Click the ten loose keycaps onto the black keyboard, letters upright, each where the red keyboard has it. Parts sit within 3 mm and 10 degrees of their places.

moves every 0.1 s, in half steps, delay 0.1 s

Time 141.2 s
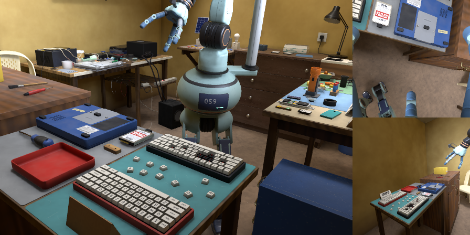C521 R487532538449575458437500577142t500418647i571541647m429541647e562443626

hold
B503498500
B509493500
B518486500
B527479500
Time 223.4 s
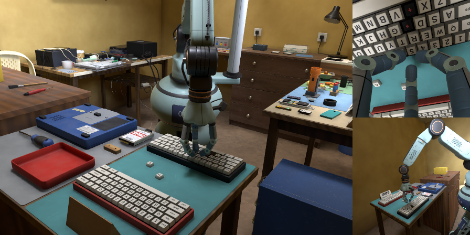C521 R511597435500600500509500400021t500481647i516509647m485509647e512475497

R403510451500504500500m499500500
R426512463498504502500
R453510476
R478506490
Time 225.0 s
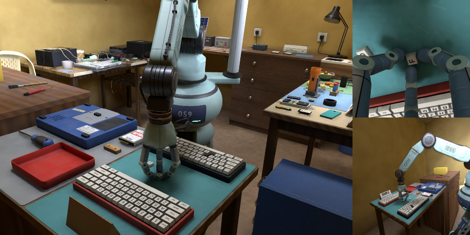C521 R491608425500600500506500400023t500480647i517510647m483510647e503488489

R500500500t500506500i496498500m505497500
hold
Rt500506500i496497500m505497500
Rt500504500i495497500
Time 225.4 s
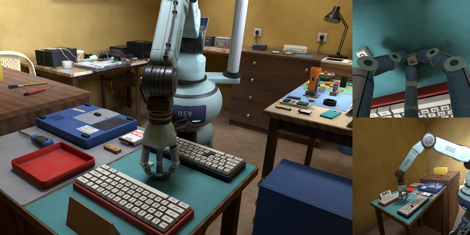C521 R491608425500600500506500400015t500485648i514508647m487508648e503488489

Rt500503498i497498498m504498498
Rt500505497i495497497m506496496
Rm505497497
Rt500504498
hold
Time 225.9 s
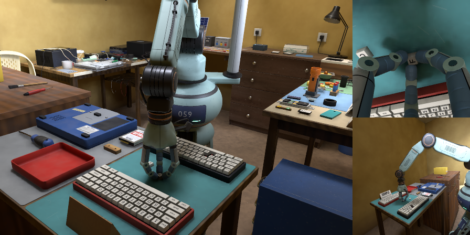C521 R491608425500600500506500400013t500486647i513508647m488507647e503488489

hold
R500490500
R500478500
R505466503500494500500
R514460510500482500500
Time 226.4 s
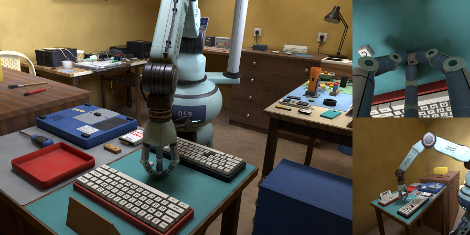C521 R491605425500600500506500400013t500486647i513508647m488507647e504485491

R530462517500458500500
R541468525500436500500
R551480531500424500500
R555494534502418500500
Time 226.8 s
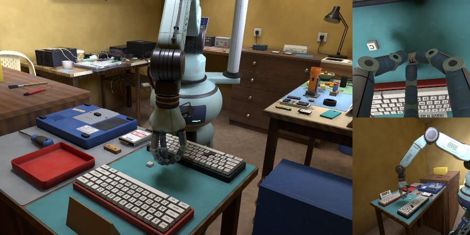C521 R498597429500600499542499409013t500486647i513508647m488507647e508477496

R557500534502414500500m504497498
R557500534500414500500
R555500534500416500500
R555502534500416500500
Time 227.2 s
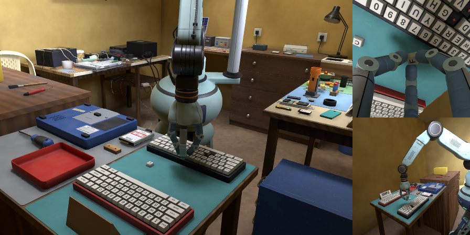C521 R511597437500600499588500452013t500486647i513508647m488507647e514473499

R555504532500418500500
R551508531502422500500
R537508522502444500500
R523506514500466498500
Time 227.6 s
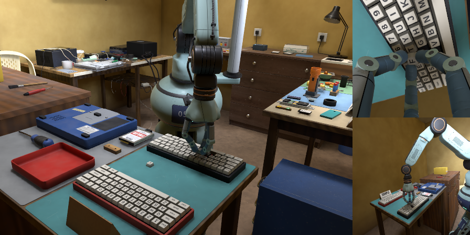C521 R522598444499600500600501509013t500486647i513508647m488507647e519470501

R509502506500484498500
R502500502
hold
hold
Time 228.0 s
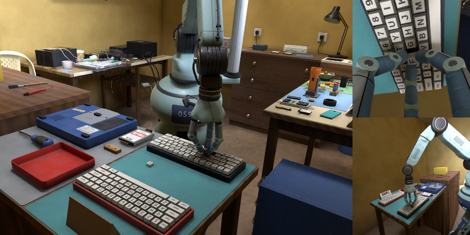C521 R524598445500600500598500520013t500486647i513508647m488507647e520470502

R500506500
R500510502
R500510502
R500508500t500503499i497497498m503498499
Rt500501499i499499499m501499499
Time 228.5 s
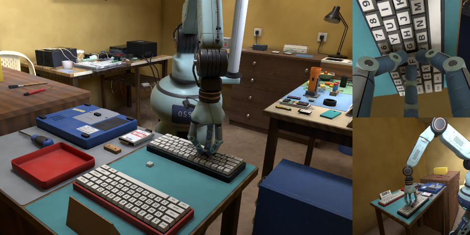C521 R524600445500600500598500520013t500486647i513508647m488507647e520471501

Rt500499500i501501500m499500500
Rt500497500i503502500m497502500
R500500500t500497500
hold
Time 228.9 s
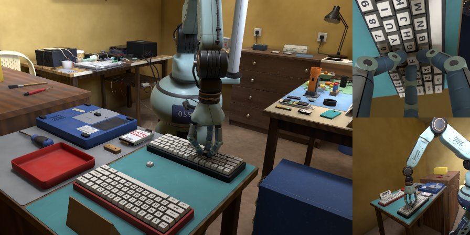C521 R524601445500600500598500520018t500483647i515509647m486508647e520471501

hold
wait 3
R502498500
R502496502t500506500i496497500m505497500
hold
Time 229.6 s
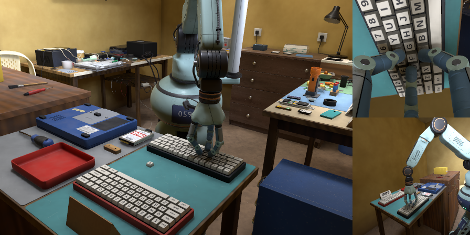C521 R524600445500600500598500520019t500483647i516509647m485509647e520471501

Rt500506500i496497500m505497500
R502500500t500506500i495497500m506497500
Rt500506500i495498500m506497500
R500500500t500506500i495498500m506497500
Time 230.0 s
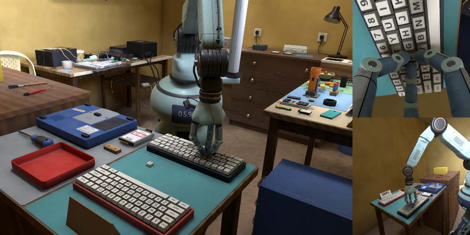C521 R525600445500600500598500520004t500491647i510506647m492505648e520471501

Rt500505499i495497499m505497499
R500504500i495497500
R500510500i497498498m505497497
R500512500t500506497i495497497m507495496
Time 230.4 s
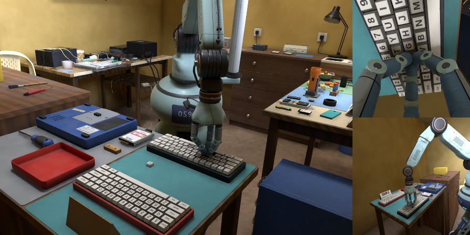C521 R525600445500600499598500520000t500493647i507504647m494504648e520471501

R500516500i494497496m508495496
R500520502
R500522502
hold
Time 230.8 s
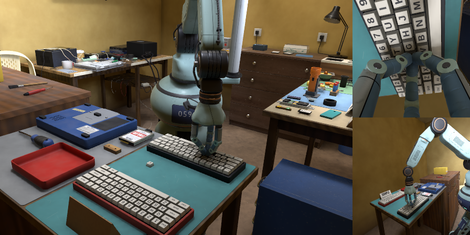C521 R525601445500600499598500520000t500494647i507504647m495504647e520471500

hold
R500504502
R496488503t500503498i497498497m504496497
R484482499t500496499i503502499m497501498
R465482496t500489500i508505500m490505499
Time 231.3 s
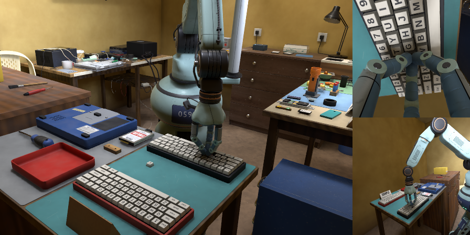C521 R524599445500600499598500520000t500493647i508504646m494504647e519470502

R437486491500502500500t500488500i509505501m489505500
R410488488500504500500i507504501
R396494487
R394502487500502502500
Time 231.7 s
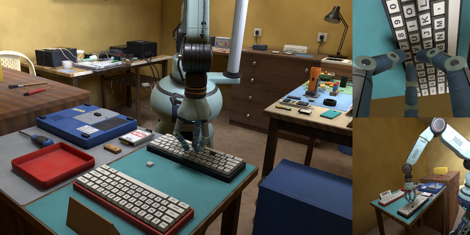C521 R508596443501600499598500518021t500481647i516509647m484509647e511470502

R396508489500504502500
R404512489
R429512491500502500500
R458510496
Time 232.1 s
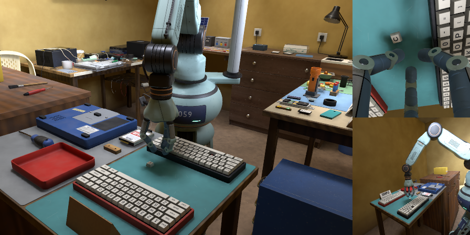C521 R487598441500600500599500516023t500481647i517510647m483509647e501474500

R479506498
hold
hold
hold
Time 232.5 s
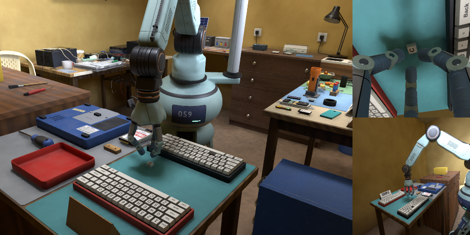C521 R483599440500600500599500516023t500481647i517510647m483509647e500475499

R502512500
R502526500500498500500
R500534500
R500532500
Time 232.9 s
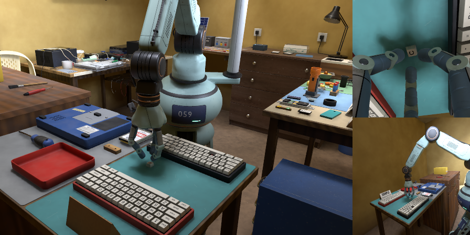C521 R483604440500600500599500517023t500481647i517510647m483509647e499477497

R500526500
R500518500
R500510500
hold
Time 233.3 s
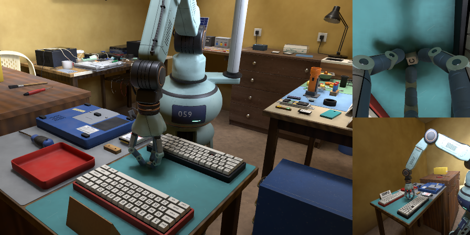C521 R483608440500600500599500517023t500481647i517510647m483509647e499480495

R500500500
Rt500505500i495497500m505497500
hold
Rt500505500i495497500m505497500
Rt500503500
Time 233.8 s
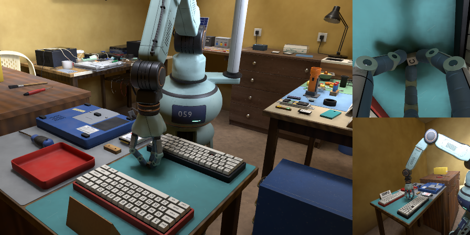C521 R483608440500600500599500517015t500485647i513508647m486507648e499480495

Rt500504498i495497497m505497497
Ri494497496m506497496
hold
Ri496497498
Rt500504498
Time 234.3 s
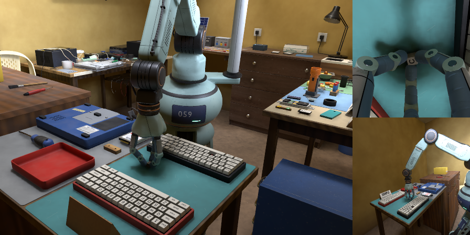C521 R483608440500600500599500517013t500485647i512507646m487507646e499480495

hold
hold
R500490500
R502478500m504497498
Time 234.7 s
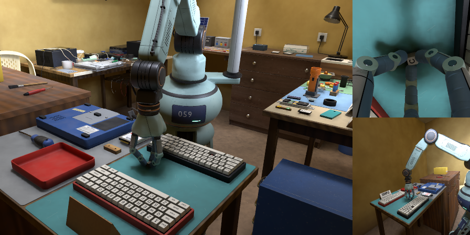C521 R483608440500600500599500517013t500485646i513507647m488507646e499479496

R513466502
R529460505
R563460511
R594468515
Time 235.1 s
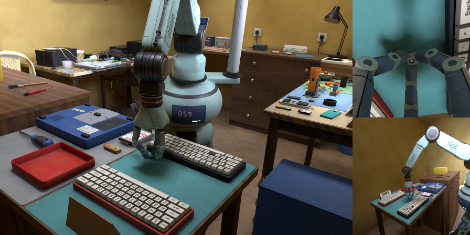C521 R488600441500600500599500516013t500485647i513507647m488507646e504473500

R615482519500502500500
R622496520
R624504520502502500500
R611506518
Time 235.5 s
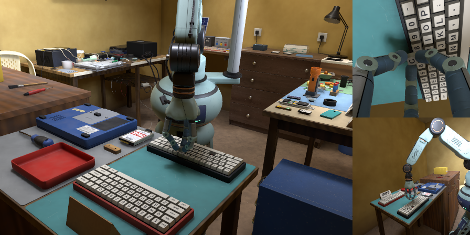C521 R513597445500600499599500515013t500485646i513507647m488507646e516469503

R584506513
R552506509
R523504504
hold
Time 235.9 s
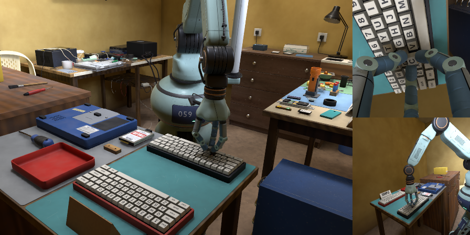C521 R529598448500600500599500515013t500485646i513507647m488507646e523469503

hold
Ri495497497m503497498
hold
R498504500
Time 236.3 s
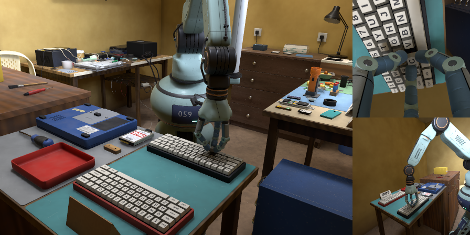C521 R529598448500600500599500515013t500485647i513507646m487507646e522469503

R498510498
R500510498500498500500
R500508500t500503499i497498499m503498499
R500506500t500501500i499499500m501499500
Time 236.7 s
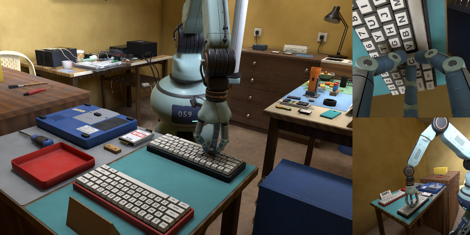C521 R529600448500600500599500516013t500485647i512507646m487507646e522470502

Rt500499500i501501500m499501500
R500500500t500497500i502501500m498501500
hold
hold
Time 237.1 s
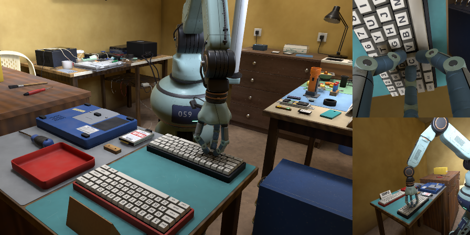C521 R529601448500600500599500516017t500483647i514508646m485508647e522470502

Ri501501500m499501500
Ri501501500
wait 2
R502498500i501500500m500501500
R502496500t500506500i496497500m505498500
hold
